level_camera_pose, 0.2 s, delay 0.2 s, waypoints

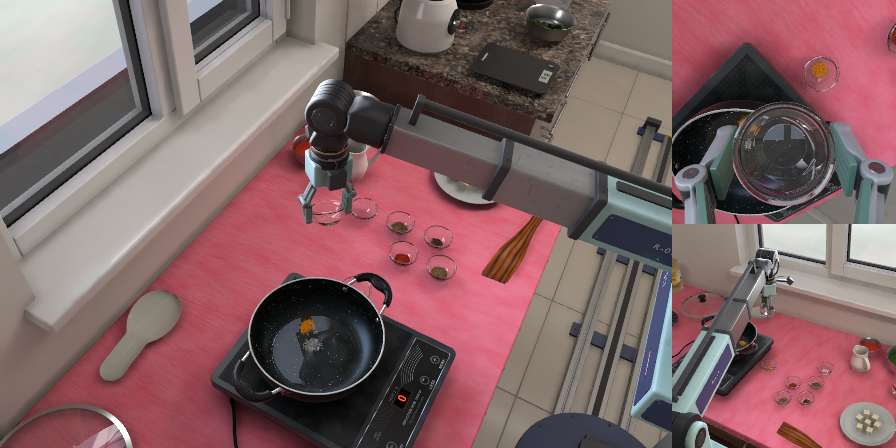R 30 834 789, 2 100 -6, 93 0 36, 65. Camera 1095, 4 74 67, 100 -6 0
R508708447502600494593500536065

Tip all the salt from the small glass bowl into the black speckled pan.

R508709452488597519584500554056
